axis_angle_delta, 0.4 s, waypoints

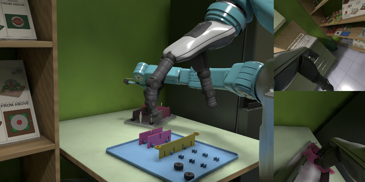R 140 -850 63, -9 -2 -100, -83 -56 9, 0, tips 15 38 123, 21 52 125, 4 53 124. L 542 6 294, 0 0 -100, -100 0 0, 96, tips 15 12 123, 21 -106 124, 4 -106 125. Base. Camera 809 391 400, -42 -89 -18, -91 42 3

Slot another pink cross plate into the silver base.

right position: 0.0 0.0 -1.0; rotation: 0.19 -0.96 -0.18 0.1; gripper: 0.0; thumb: 0.1 1.1 -0.4; index: -0.1 -0.8 -0.3; middle: 0.0 -0.5 -0.2
left position: 0.0 0.0 0.1; rotation: -0.64 -0.77 0.03 0.3
base: 0.0 0.0 0.0
